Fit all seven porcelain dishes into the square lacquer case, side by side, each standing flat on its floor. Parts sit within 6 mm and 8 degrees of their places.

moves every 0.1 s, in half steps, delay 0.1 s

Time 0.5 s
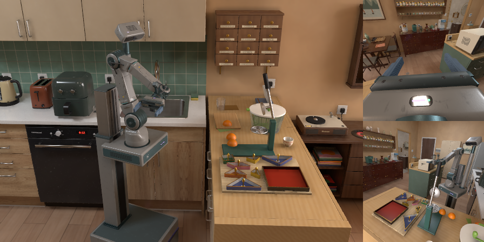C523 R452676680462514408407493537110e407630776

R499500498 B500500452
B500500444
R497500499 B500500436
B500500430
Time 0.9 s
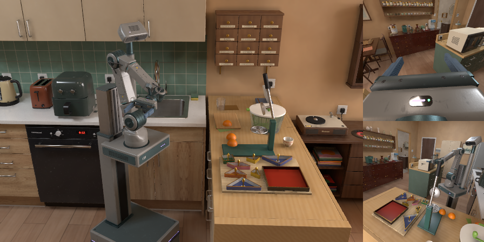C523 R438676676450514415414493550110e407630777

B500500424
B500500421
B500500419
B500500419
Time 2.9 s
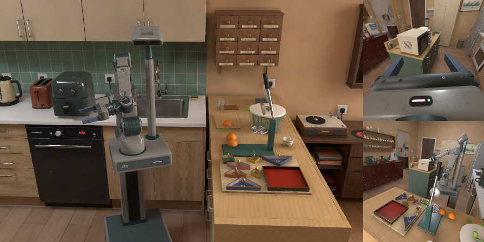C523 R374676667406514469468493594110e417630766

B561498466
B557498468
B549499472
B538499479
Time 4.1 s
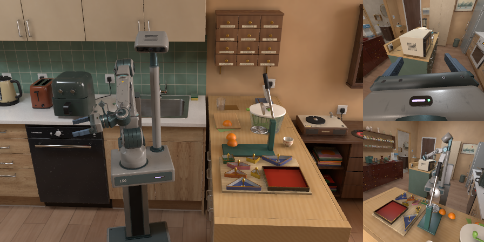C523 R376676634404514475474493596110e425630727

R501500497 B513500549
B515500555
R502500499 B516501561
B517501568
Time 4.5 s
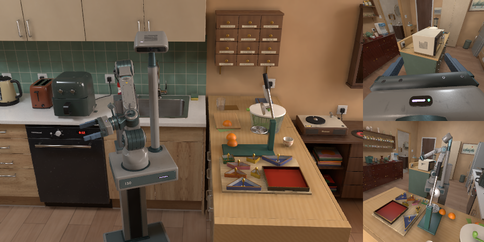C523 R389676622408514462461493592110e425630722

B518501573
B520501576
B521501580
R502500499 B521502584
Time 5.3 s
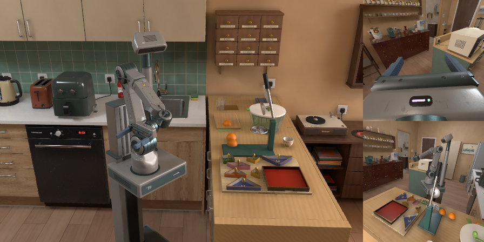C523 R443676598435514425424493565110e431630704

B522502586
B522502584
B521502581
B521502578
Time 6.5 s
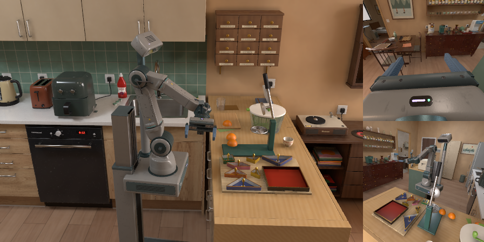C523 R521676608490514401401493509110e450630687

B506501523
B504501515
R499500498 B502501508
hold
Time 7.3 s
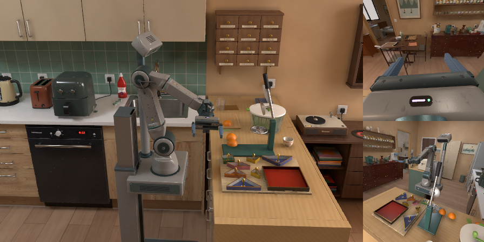C523 R528677612496514401400493504107e453630686

R518528525508532498460
R516530525510536498467
R514530524510538498500
R514528524510538498500
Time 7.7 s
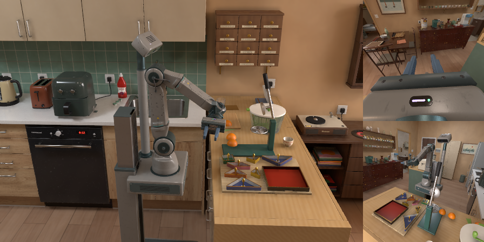C523 R531683618470521407405494530037e474627685

R514526524509538496500
R513526523510538493500
R513526523510538493500
R513526523508538494500
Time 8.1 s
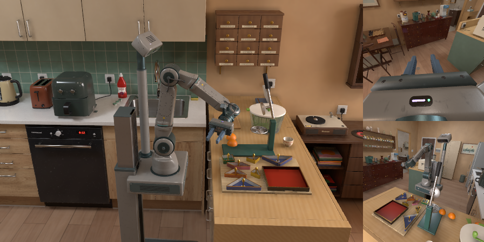C523 R534688622449528418414494551037e488627685

R513526523508538494500
R513526523508538494500
R513526523507538492500
R514528524505538491500
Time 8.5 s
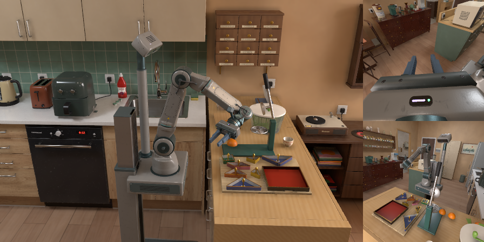C523 R537693627430535437432494573037e502630683

R514528524505538491500
R514526524505538491500
R514524524505538491500
R514526524505538491500
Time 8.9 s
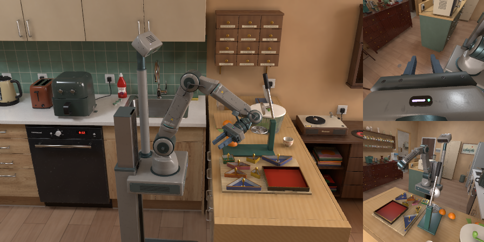C523 R540699633418541460455496589037e513634681

R516526524504538489500
R516526524502538490500
R514526524502538490500
R514526524501538488500
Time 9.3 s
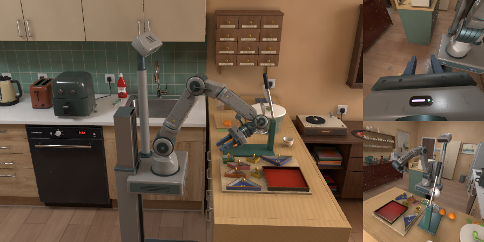C523 R543705638413548485481496598037e521638678

R516526524501538488500
R516526524499538489500
R516526524498538490500
R516526524498538490500
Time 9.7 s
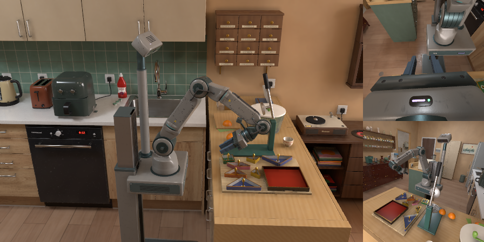C523 R547710643417555509509497600037e525640675

R516526524498538490500
R516526524498538490500
R516526525498538490500
R516526525496538491500
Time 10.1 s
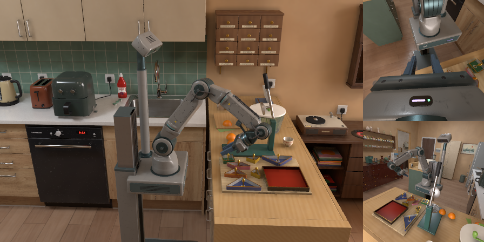C523 R550716648426561530536497593037e527642673

R517524523496538491500
R517524523496538491500
R516526524493540490500
R516526524492538493500
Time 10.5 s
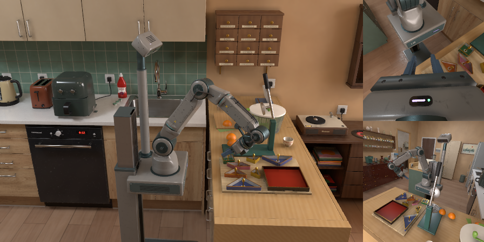C523 R554721653441566546560497580037e526642672

R517524523492538493500
R519526522492538493500
R517526523492538493500
R516524524493538494500
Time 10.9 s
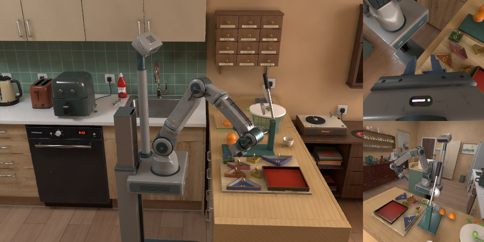C523 R558728659462573557582498557037e523639673

R517524523491538495500
R517526523489538496500
R517526523489538496500
R516524521489538496500
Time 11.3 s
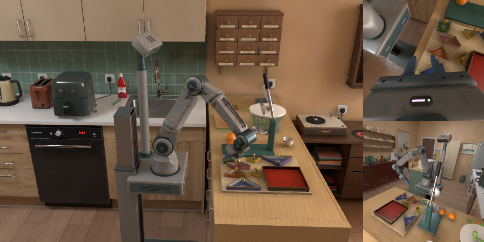C523 R561733664478577560593499536037e520638675

R516524521490538498500
R516524521490538498500
R517524523490538498500
R517526523491538500500
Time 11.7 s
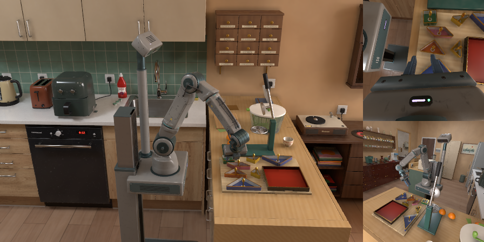C523 R565738668496582558600499508037e515635677

R516526521491538500500
R516526521489538501500
R515524522490538502500
R515524522490538502500
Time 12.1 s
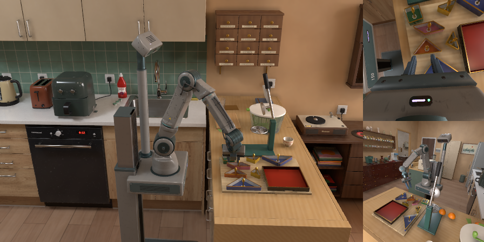C523 R568744673511586551598499480037e511633680

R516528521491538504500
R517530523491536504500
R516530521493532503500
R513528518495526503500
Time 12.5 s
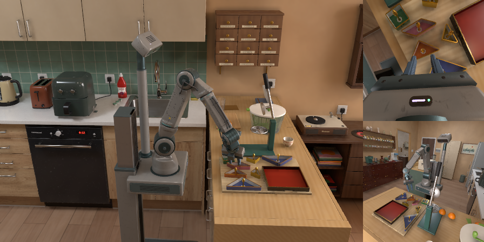C523 R572750678520589540589500455037e509632683

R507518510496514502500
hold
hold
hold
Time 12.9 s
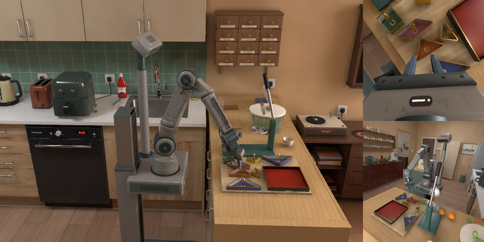C523 R573753679523590536585500447037e510633685

hold
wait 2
R514508507
R528518513e536514512
R534532517502498499500
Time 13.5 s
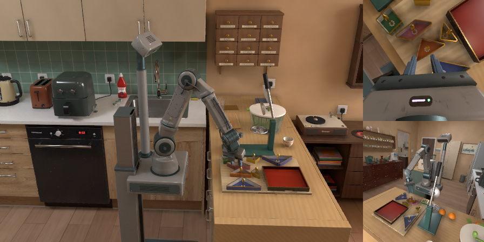C523 R575754680523590537585500447037e511633685

R532538520
R521538517
R511532515
R505524511
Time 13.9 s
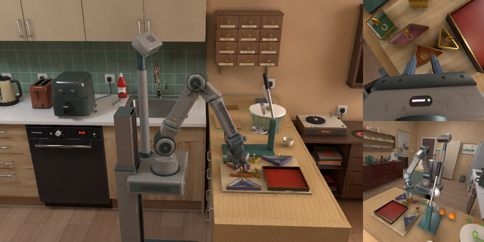C523 R581762684523590537585500448037e521637687

R503518507
R502510504
R501502502500498500500
hold
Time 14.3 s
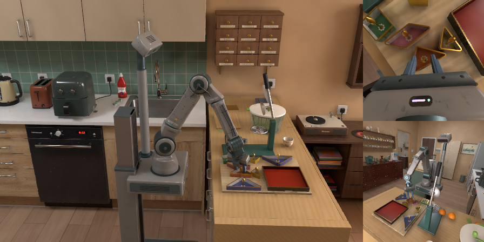C523 R582765685523590537585500448037e525639687

R500500500500500500463
hold
hold
hold
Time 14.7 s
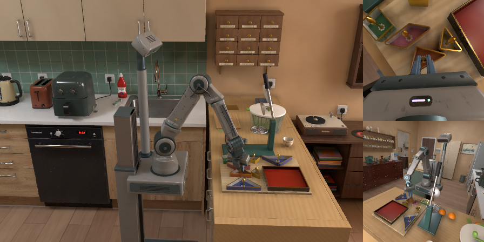C523 R582765685523590538585500448013e525639687

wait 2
R500478500500502500500
R500452500500506500500
R500426500500512500500
R506412499500516500500
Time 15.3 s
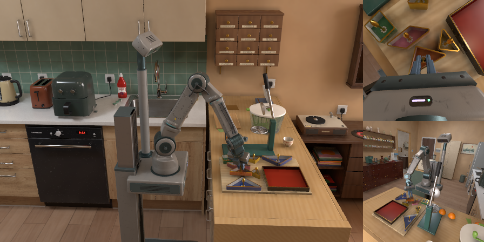C523 R582760685523590537584500446013e521637687

R533416500500520500500
R561434502500522500500
R586466504500524500500
R601488503499524498500
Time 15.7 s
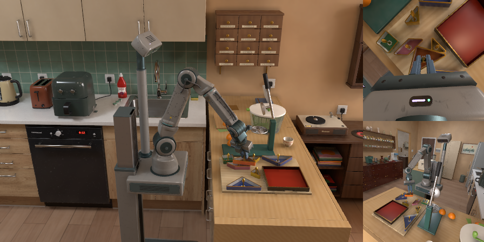C523 R588744685528590533576500435013e510633689

R607498503501524497500
R608500504501524497500
R605500503502526499500
R605500503500526500500
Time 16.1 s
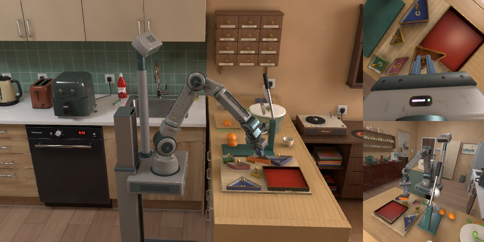C523 R610742686534590528563500423013e523638694

R605500503499524498500
R605500503499524498500
R605500502501524497500e565560529
R603502502501524497500
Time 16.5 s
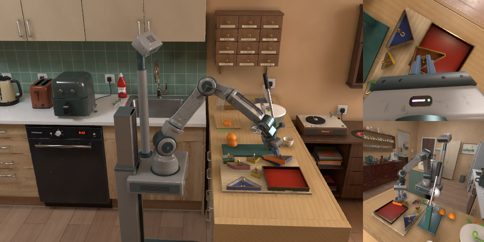C523 R632742687538590521548500412013e536648699

R597512503499522498500
R583524503499520498500
R557542500500516500500
R530552499502510499500
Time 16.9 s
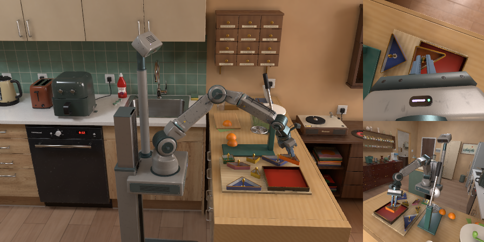C523 R653745687541590514533499406013e549662704

R510550498501506497500
R501538497
R500522500
R500512500
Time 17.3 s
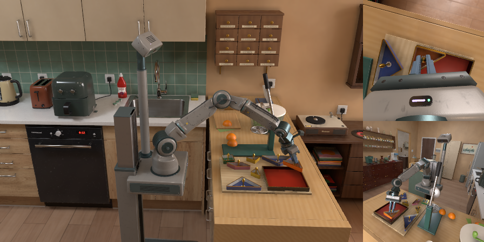C523 R657755687543590512528499404013e554669704

hold
hold
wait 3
R499502498
R500506496
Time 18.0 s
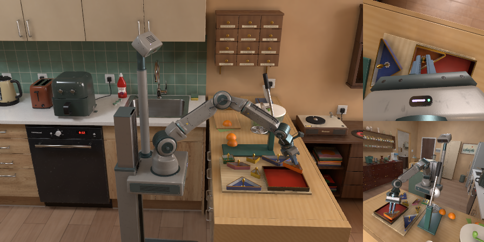C523 R657756687543590512528500404013e555669704

R501510493499500503500
R500510496
R499510498
R500510500
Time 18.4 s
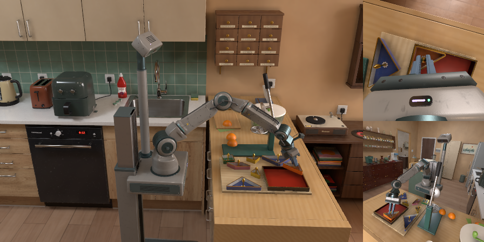C523 R657758686541590512528499404013e556671704

R503510501
R503510501
R502510504
R502510504
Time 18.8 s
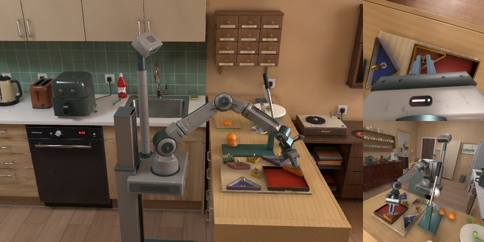C523 R657760686542590512528499404013e556672704

R504510503
R503510501
R500510500
hold
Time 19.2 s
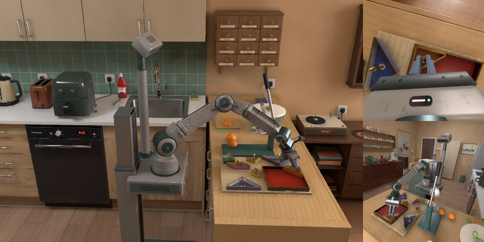C523 R658763687541590512528499404013e557673704

hold
R500502500500500500524
hold
hold
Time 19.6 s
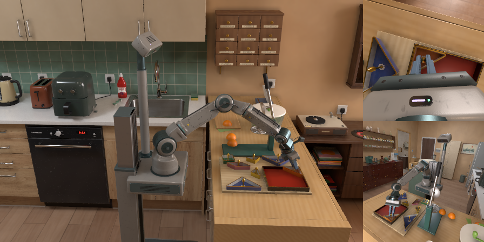C523 R658763687542590512528499404015e557673704

hold
R500496500
R500476500500502500500
R496452500
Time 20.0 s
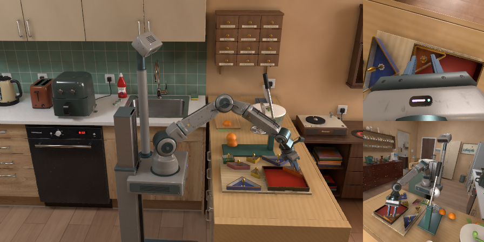C523 R658762687542590512528500404037e557673704

R473438490500506500500
R448440478500510500500
R422458470500512500500
R406482465500514500500
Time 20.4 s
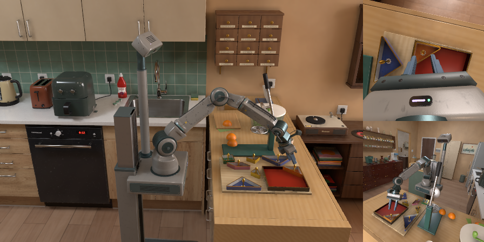C523 R648750683543590509522500402037e548661705

R398500462500514500500
R397504460500514500500
R397502460501514502500
R398502462499514503500
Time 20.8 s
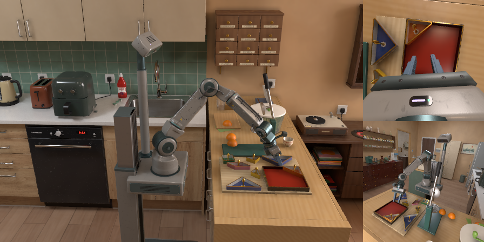C523 R629750676544590505513500401037e538650703

R398502462499514503500
R395504461501514502500
R396504458500514500500
R397502460500514500500
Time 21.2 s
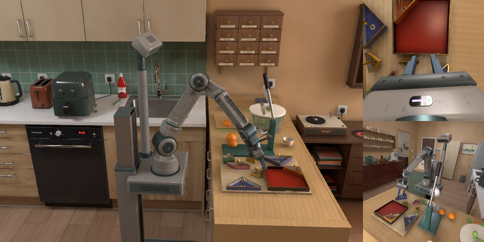C523 R607751668544590501503500400037e525640698

R401502463499514503500
R406504465499512503500
R417506468501510502500
R429506471500510500500
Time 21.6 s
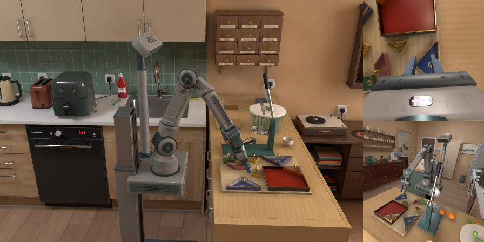C523 R586752661543590497493500400037e511633691

R450512477500508500500
R468518484
R487516491
hold
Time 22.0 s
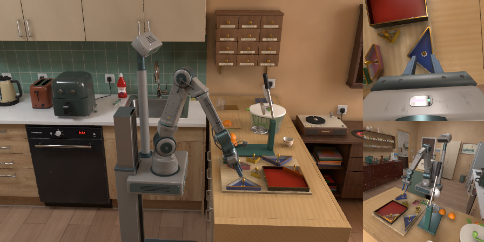C523 R576754656543590495489500401037e505631687

hold
R500500500
hold
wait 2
R506518499e527508505
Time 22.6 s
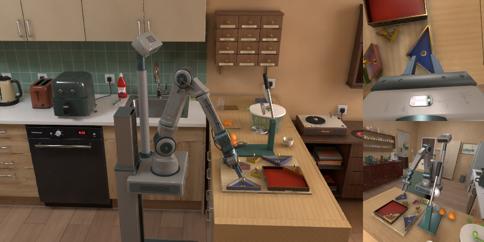C523 R576755656543590495489500401037e506631686

R514534498e549514501
R520542500e554520497
R519538498e548520495
R513530499e539518497
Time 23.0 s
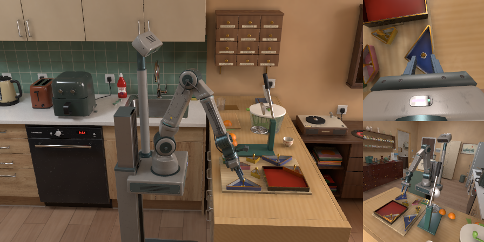C523 R579760656543590495489500401037e514634686

R511520499500500500500
hold
R500502500
hold
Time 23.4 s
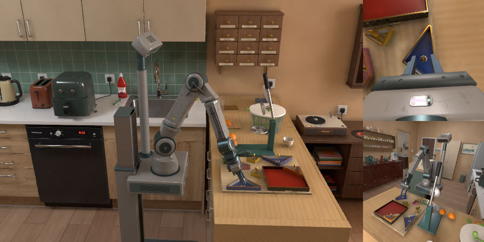C523 R581765656543590495489500401037e520637686

R500500500500500500463
hold
hold
hold
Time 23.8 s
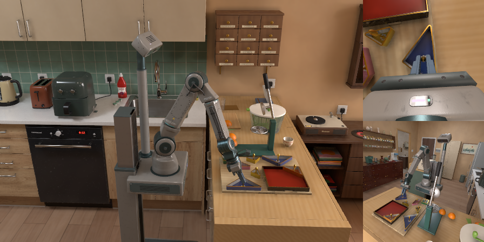C523 R581765656543590495489500401013e520637686

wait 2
R500476500
R504452500
R522430499e455480521
R541426498
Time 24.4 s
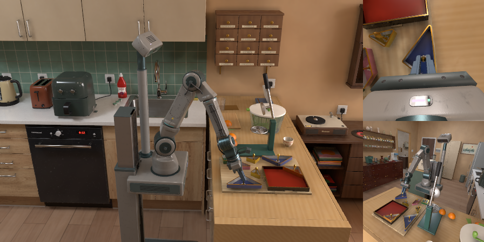C523 R581760656543590495489500401013e515635686

R569442501
R590464498
R603484498
R606496501
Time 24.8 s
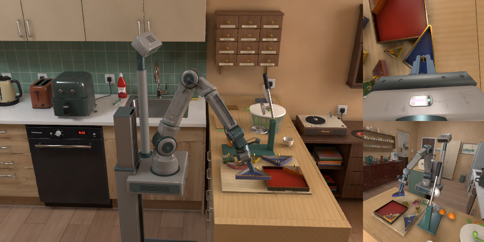C523 R594748655543590495489500401013e516635693

R606500499
R607500498
R603500498
R597504499
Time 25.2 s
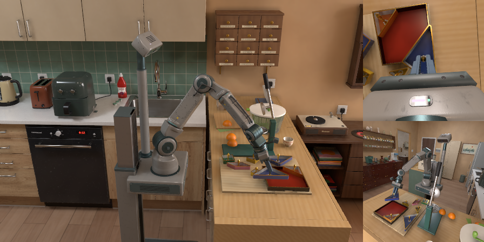C523 R620748655542591495489500401013e536648699

R583512498
R567520497
R541526498
R522528499
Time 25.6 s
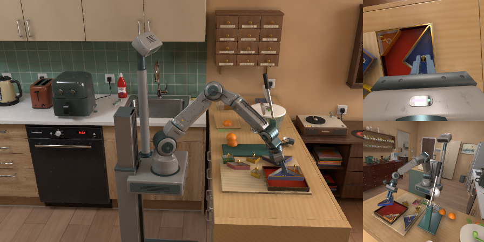C523 R637751655542590495489500401013e547658699

R507522501
R502512499
hold
hold
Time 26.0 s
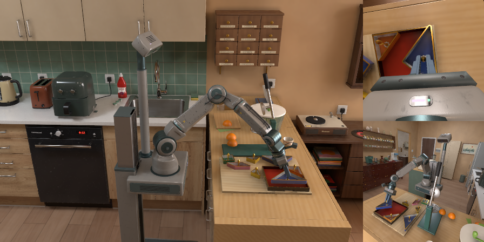C523 R638755655543590495489500401013e548659699

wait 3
R498502501
R498506501
R498508501
R498510501
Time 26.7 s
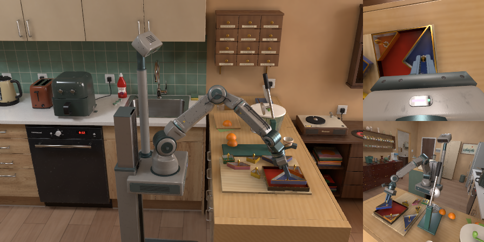C523 R638756655543590495489500401013e548660699

R498510501
R498510501
R500510500
R500510500
